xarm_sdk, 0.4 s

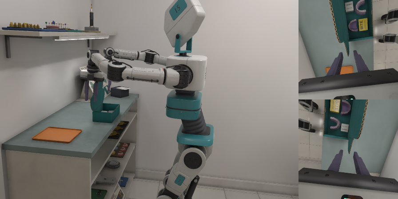R 609 -171 152, 8 4 -100, 99 12 9, 40. L 576 130 152, 9 -2 -100, -99 -11 -9, 40. Base. Camera -103 1579 547, 21 -95 -24, -97 -23 4
right.set_servo_cartesian([609.2, -170.6, 152.2, 175.0, -2.0, 97.1])
right.set_gripper_position(266)
left.set_servo_cartesian([575.5, 130.0, 152.2, -175.0, -1.8, -83.8])
left.set_gripper_position(268)
base.move(0.0, 0.0, 0.0)

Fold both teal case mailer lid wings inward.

right.set_servo_cartesian([605.6, -138.7, 152.3, 178.7, 0.0, 96.7])
right.set_gripper_position(0)
left.set_servo_cartesian([579.2, 98.0, 152.5, -178.4, 0.0, -83.3])
left.set_gripper_position(3)
base.move(0.1, 0.0, 0.0)
